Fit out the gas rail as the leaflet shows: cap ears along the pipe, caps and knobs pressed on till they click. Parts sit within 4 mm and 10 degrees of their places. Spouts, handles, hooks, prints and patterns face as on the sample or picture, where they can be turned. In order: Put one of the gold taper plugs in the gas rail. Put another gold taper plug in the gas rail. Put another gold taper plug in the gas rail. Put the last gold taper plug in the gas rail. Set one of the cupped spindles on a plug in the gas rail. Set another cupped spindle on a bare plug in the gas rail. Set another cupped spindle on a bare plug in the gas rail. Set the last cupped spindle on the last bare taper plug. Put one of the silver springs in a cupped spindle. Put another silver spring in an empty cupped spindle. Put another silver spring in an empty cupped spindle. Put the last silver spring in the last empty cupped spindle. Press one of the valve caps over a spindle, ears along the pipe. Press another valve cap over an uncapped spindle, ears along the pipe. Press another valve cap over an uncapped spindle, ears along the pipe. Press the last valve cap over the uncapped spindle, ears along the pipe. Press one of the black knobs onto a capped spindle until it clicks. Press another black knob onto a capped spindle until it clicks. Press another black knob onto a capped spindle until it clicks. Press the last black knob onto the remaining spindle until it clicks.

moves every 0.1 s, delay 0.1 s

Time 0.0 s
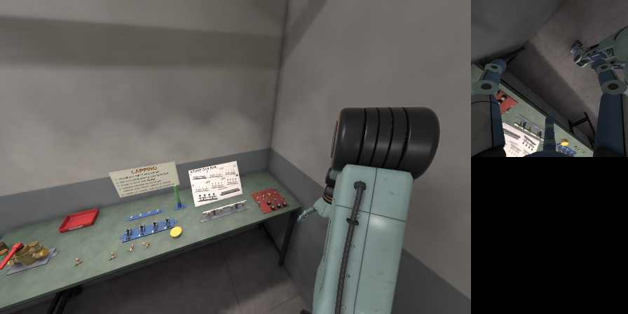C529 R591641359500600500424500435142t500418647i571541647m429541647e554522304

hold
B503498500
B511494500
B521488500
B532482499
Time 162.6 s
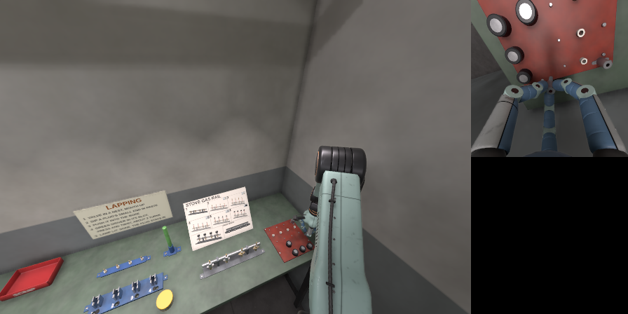C529 R595680381500600500542500591010t500489646i512507646m488506646e566547333

R462469488499495500500
R455479486499495500500
R452485486500496500500
R451490485500496500500
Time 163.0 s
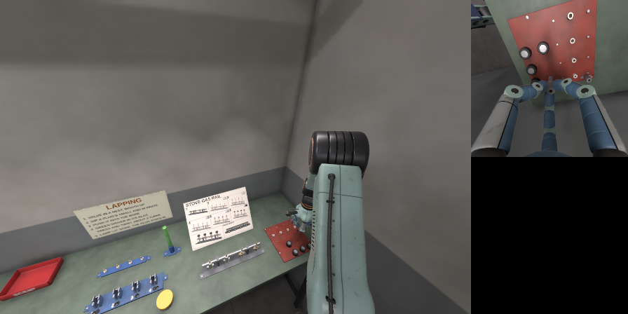C529 R575667375501600501534499594010t500489646i512507646m488506646e554536325

R450493484499495501500
R450495484499495501500
R450496485500495501500
R450498485500495501500
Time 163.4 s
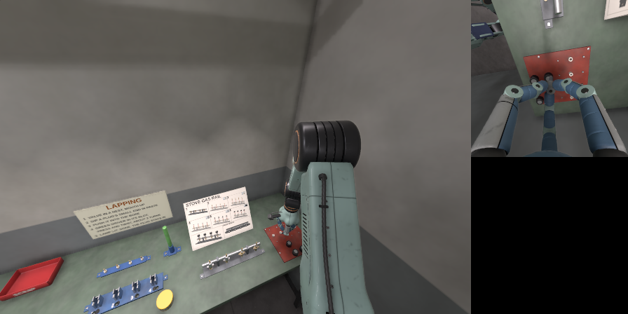C529 R553664368501600501527499596010t500489646i512507646m488506646e542530319

R450499484499495501500
R450499485499495500500t500509496i486492492m514495493
R450500485500495500500
R450501485500495501500
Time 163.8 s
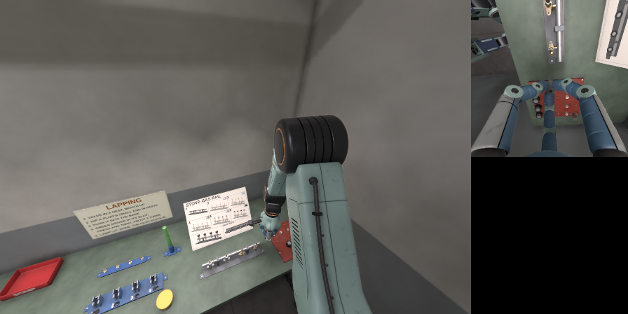C529 R534664361501600500521500598010t500489646i512507646m489507646e531527314

R452501485500496501500
R458501487500496501500
R466502489500497501500
R478504493499498501500
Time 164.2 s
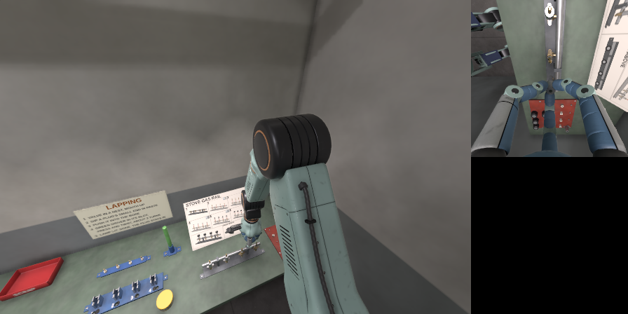C529 R513664355501600501514499599010t500489646i512507646m489507646e523527311

R488505497
R495504499
hold
R500500500
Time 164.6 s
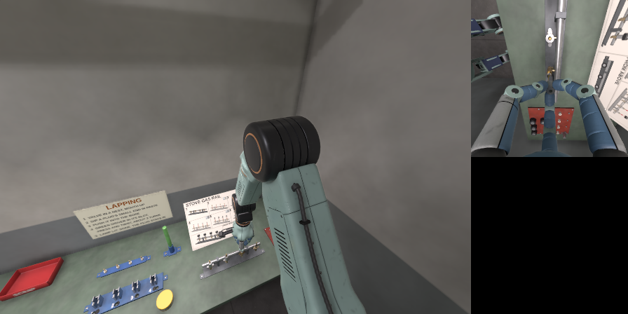C529 R510666353500600500513500599010t500489646i512507646m489507646e522528312

hold
hold
R501503499t500509495i485493492
R501506498
R501510498
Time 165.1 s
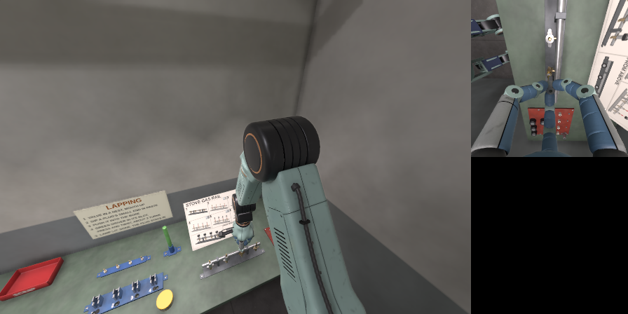C529 R510667353500600500513500599010t500489646i512507646m489507646e521529313

R500512499
R500512500
R500511500
R500510500
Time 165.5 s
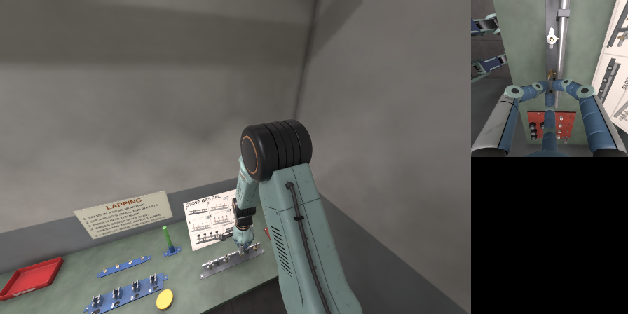C529 R510672353500600500513500599010t500489646i512507646m488507646e520531316

R500508500
R500505500
R500502500501499500500
R500500500
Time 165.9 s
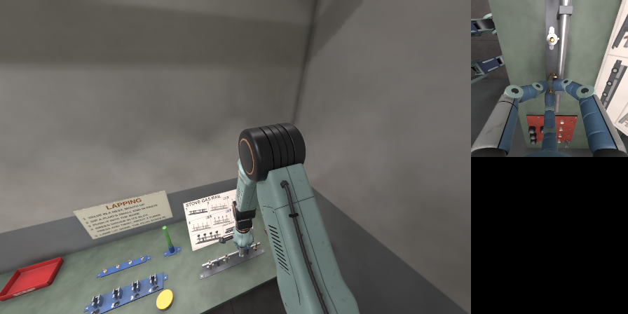C529 R510675353500600500513500599010t500489646i512507646m488507646e519533318

R500499500500500500500
hold
R500500500t500511494i482492489m518493489
R500501500t500518490i474487481m526488482
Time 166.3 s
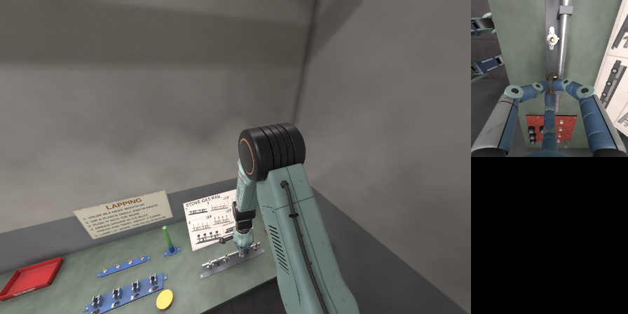C529 R510675353500600500513500599010t500489646i512507646m488507646e519533318

Rt500520488i472485478m528486479
R500501500i471485478m528486479
R500502500
Rm529487479
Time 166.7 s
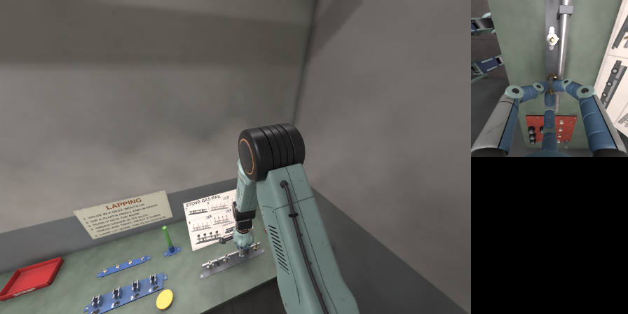C529 R510675353500600500513500599008t500490646i512507646m489506646e519533318

hold
hold
hold
R500502500500498500500
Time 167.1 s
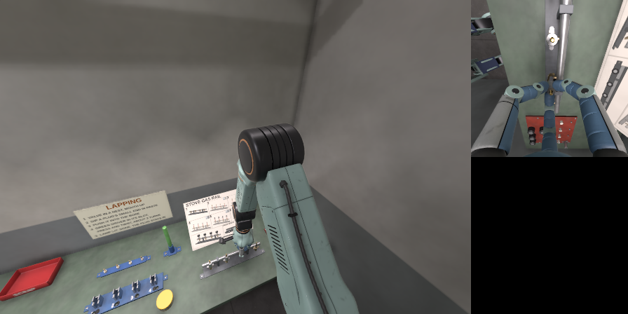C529 R510675353500600500513500599008t500490646i512507646m489506646e519533318

R500504500500496500500
R500505500500497500500
R500505500
R500506500m529488479
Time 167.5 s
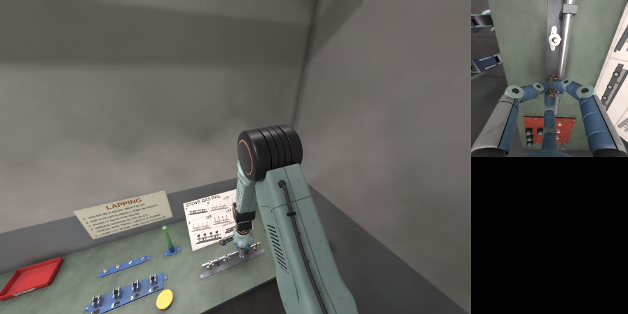C529 R510677353500600500509500600008t500490646i512507646m489506646e519535320

R500509500
R500511500
R501513500t500520487i473484480m526485480
R501516501
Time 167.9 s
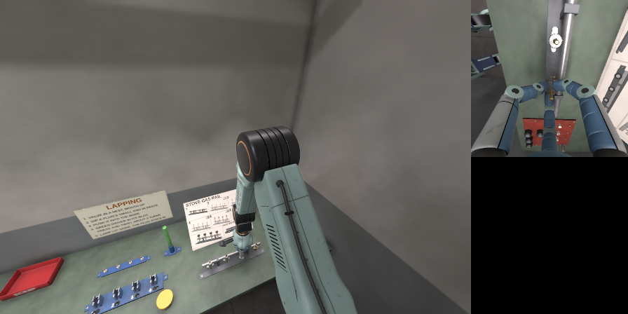C529 R510678353500600501509499600008t500491645i512507645m489506645e518535321

R500517501
R500516501
hold
R500514501
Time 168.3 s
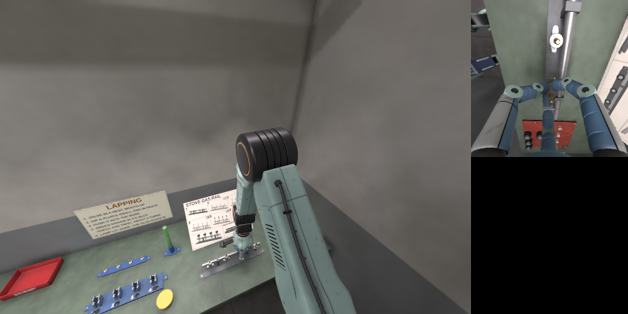C528 R510680353500600501509499600007t500491645i513505644m489503643e518536322

R500513501m525489483
R500507501
R500501501
R500501501
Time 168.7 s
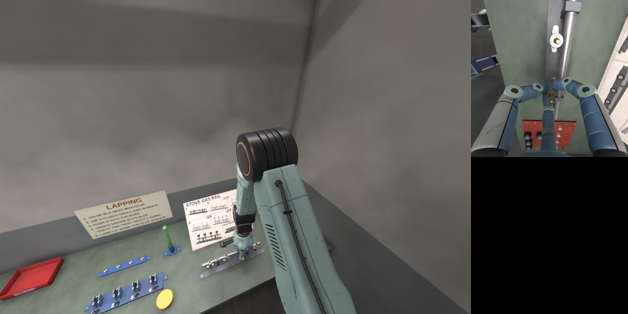C529 R510679353500600500509500600007t500490645i513506645m489503644e518536321

hold
hold
R500501501t500510495i485492492m514494493
R500498501t500501500i499500500m501500500
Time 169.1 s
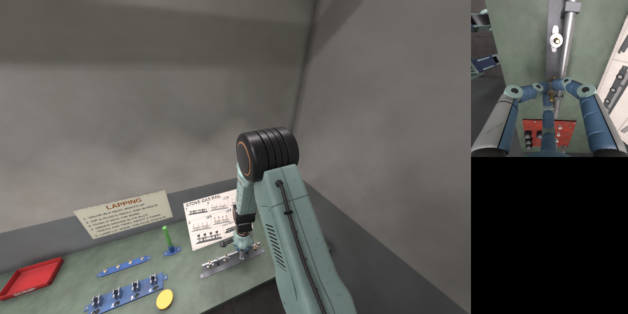C529 R510679353500600500509500600009t500490645i514506645m489503645e518536321

R500489500t500498500i502501500m498501500
R500480500t500497499i503502499m497502499
R500475500i502501499
R502477501499499500500t500496500i501501500m498502500
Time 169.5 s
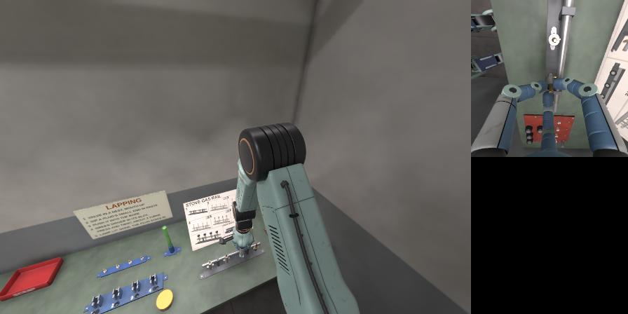C529 R510672353500600501509499600014t500487645i516507645m486505644e520531316

R509486506499495500500t500495501i500501501m498503502
R517494512500490500500t500495501i500502501m498504502
R526498518500486500500t500497501m498503502
R533498522500483500500t500498501m498502501
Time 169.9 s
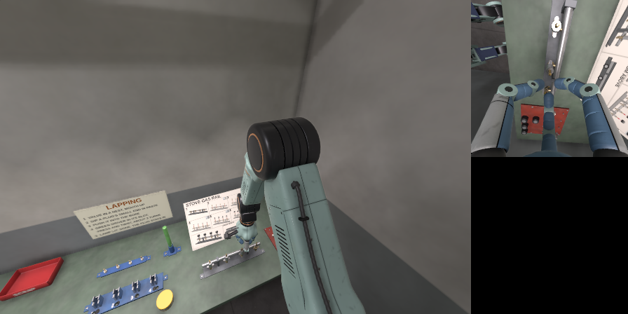C529 R519667359500600500492500600021t500481646i516509646m484509646e525529315

R537499524500481500500i501501501
R536500524500481499500m499501500
R535500524500481499500
R536500524500481499500
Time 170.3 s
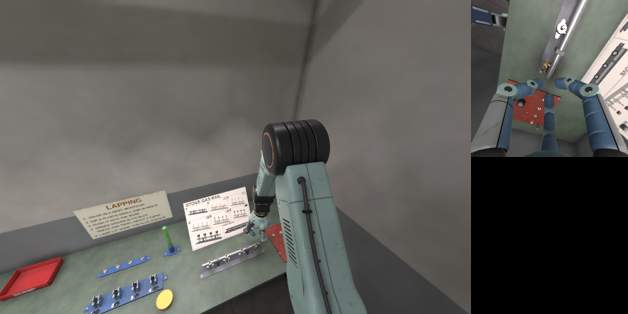C529 R535667370500600499464500593023t500480647i517510647m483509646e532532321

R536500524501481500500
R536501524501481500500
R536501524500481499500
R536502524500481499500
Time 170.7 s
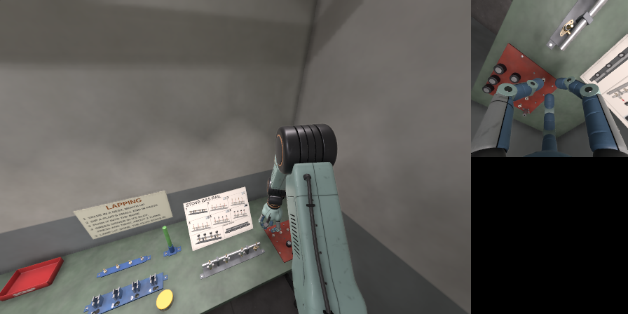C529 R548667379500600500442500581023t500480647i517510647m483509646e540536326

R535503524500481500500
R536503524500481500500
R536504524501481499500
R535505524501481499500
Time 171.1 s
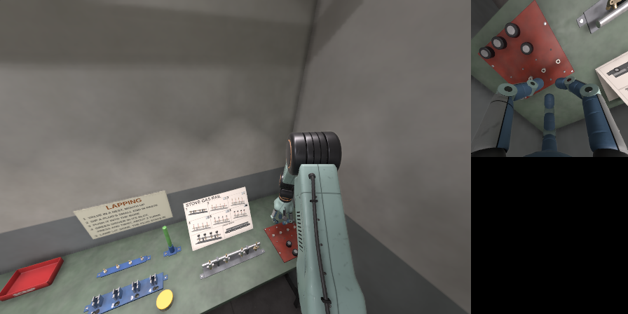C529 R564669390500600500421500561023t500480647i517510647m483510646e549543332

R535507523500481500500
R535509523500481500500
R534514523501481500500
R530518521501482499500
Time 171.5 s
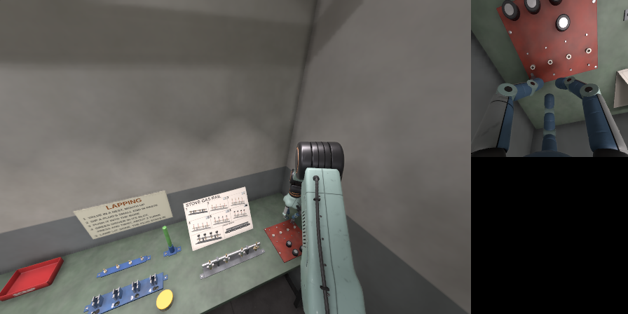C529 R581674402499600499406500533023t500480647i517510647m483510646e558553339

R523522515501484499500
R515523510501486500500
R508519505501491500500
R502513502500495499500
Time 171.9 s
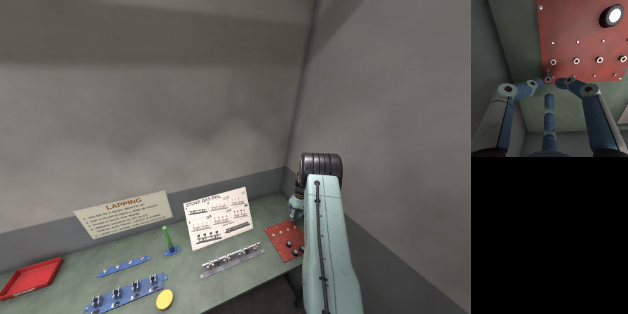C529 R586682405499600500401499516023t500480647i517510647m483510646e563563344

R500506500
hold
R500500500
hold
R500501500
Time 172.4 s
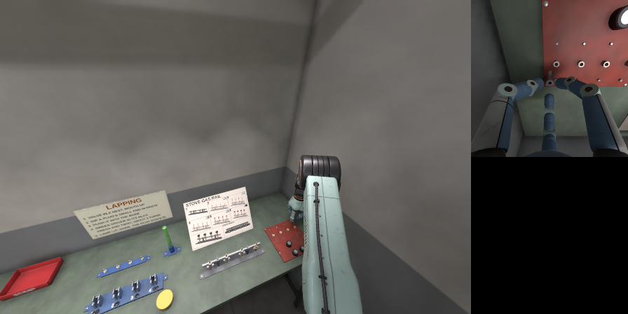C529 R586684406500600500401500514023t500480647i517510647m483510646e563564345

R499507500
R499513500
R500515500
R500513500
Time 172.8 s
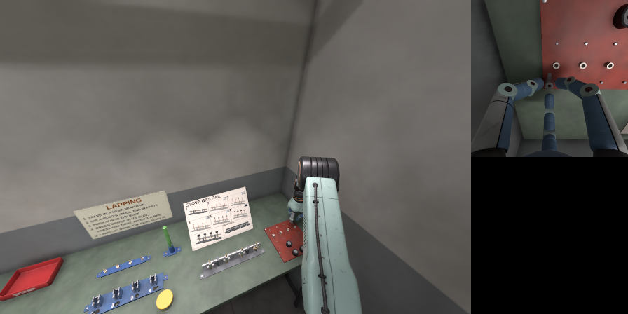C529 R586689405500600499401500514023t500480647i517510647m483510646e563567346

R500507500
hold
hold
Rt500505500i495497500m504498501
hold
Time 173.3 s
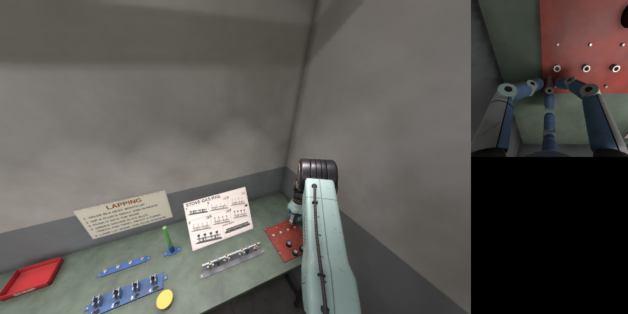C529 R586690406500600500401500514020t500483647i516509647m484509647e563568346

Rt500505500i495497500m504498500
Rt500505500i495497500m505497500
Rt500505500i495497500m505497500
Rt500502499i497498498m503498498
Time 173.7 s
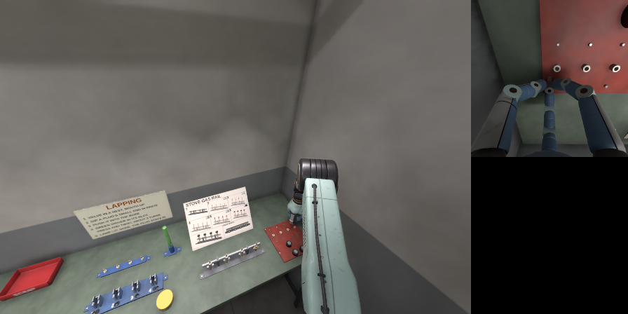C529 R586690406500600500401500514012t500486647i512507648m487507648e563568346

Rt500505497i491495495m508495495
Rt500509494i487493491m513493491
R500499500t500511494i486492491m515492491
R500491500501501501500m514493492
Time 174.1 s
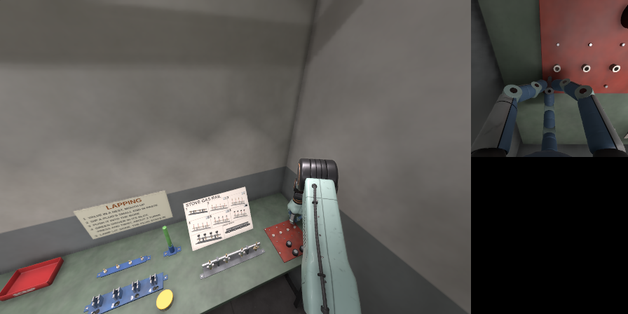C529 R586689405500600500401500515010t500487646i511506646m488507646e563568346

R500483500501503501500i487493492
R497475498500509500500
R494469495499516500500
R489468492500519500500
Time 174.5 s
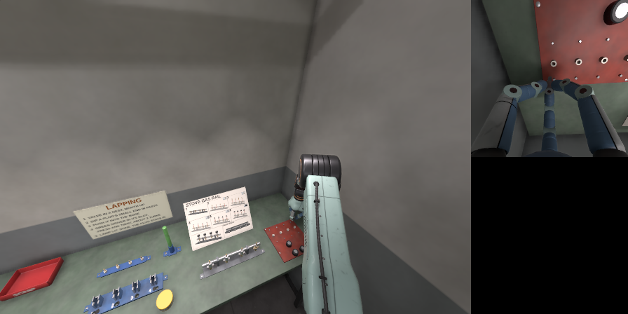C529 R585680404500600500404500528010t500487646i511506646m488507646e562560343

R484472488500519500500
R479477485500519500500
R476481482499519500500
R474486480499519500500
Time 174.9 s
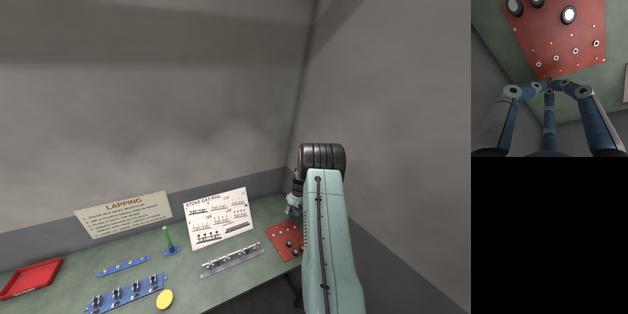C529 R576669398500600501416500554010t500487646i511506646m488507646e555548336

R473489480500519500500
R471492479500519501500
R471494479499519501500
R472496479499518500500
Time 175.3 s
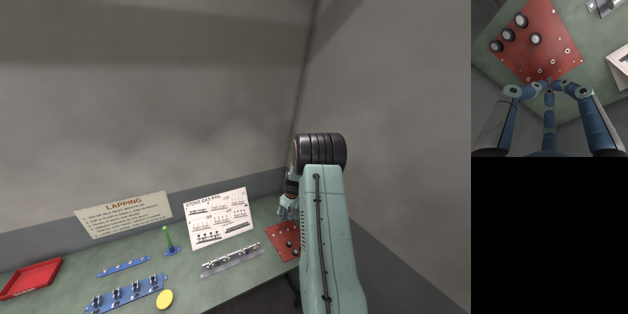C529 R564665389500600500435500576010t500487646i511506646m488507646e549540330

R472496479500519500500
R472497479500519501500
R471498479499519501500
R471499479499519500500
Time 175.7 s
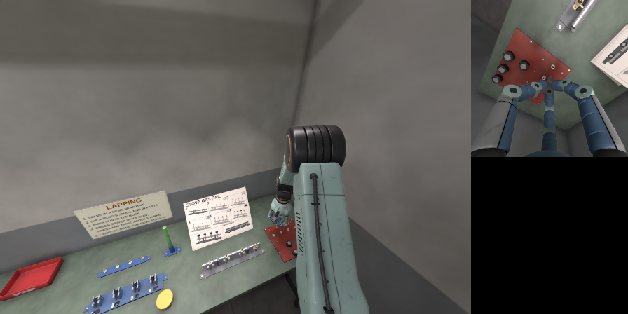C529 R550664378500600500463500593010t500487646i511506646m488507646e542534324

R471500479500519500500
R471500478500519501500
R471500478500519501500
R472501479500519500500
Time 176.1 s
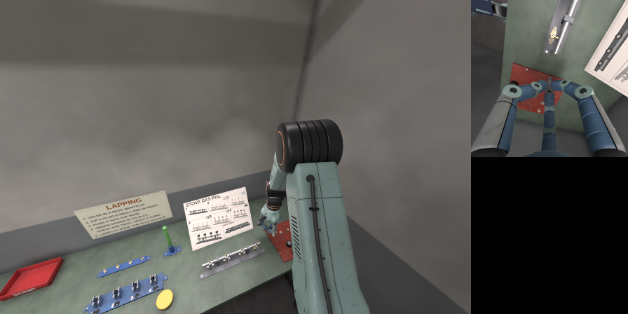C529 R539664370500600501487499599010t500487646i511506646m488507646e536530319

R473501480499518500500i488494493m513492492
R475502482499516501500
R480503485500513501500
R487504490500509500500
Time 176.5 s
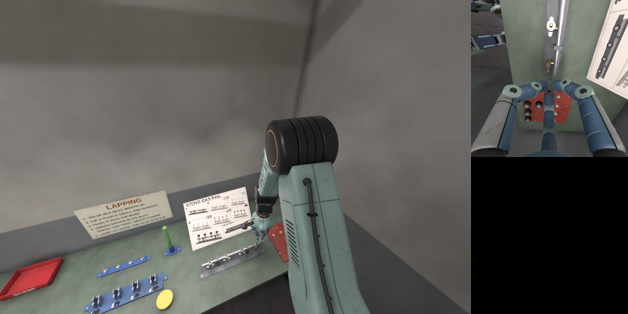C529 R528665361500600501513499599010t500487646i510507646m487506646e531528315

R493504495500505500500
R497503498
hold
Ri489492493m514494492
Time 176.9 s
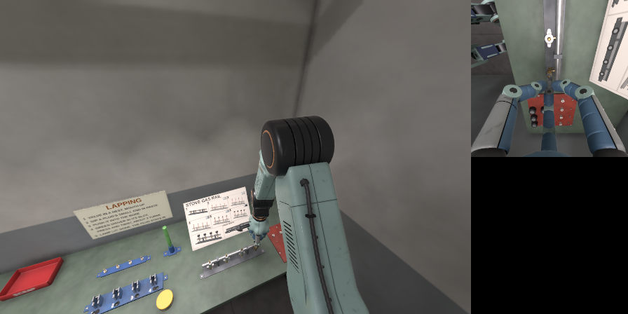C529 R527666360500600500516500599010t500487646i510507646m487506646e529529315

hold
hold
R500503500500501500500
R500506500
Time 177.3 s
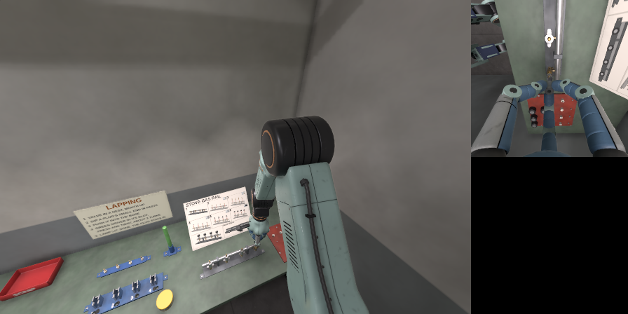C529 R527666360500600500516500599010t500487646i511506646m488506646e529529316

R500510500
R500512500
R500512500
R500511500
